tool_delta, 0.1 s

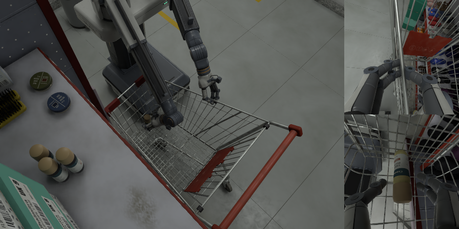R -134 1385 661, -60 73 33, -48 1 -88, 64, tips 0 -41 145, 12 40 147, -12 39 146. L 188 1119 630, 31 77 -55, -68 -22 -70, 0, tips 0 3 144, 12 -8 145, -12 -1 144. Camera 1974, 0 89 45, 100 0 0

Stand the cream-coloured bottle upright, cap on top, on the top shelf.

R504500513500500500493t500503500i500496500m500497500 L500500499499500501500t500480488i500521488m500515491
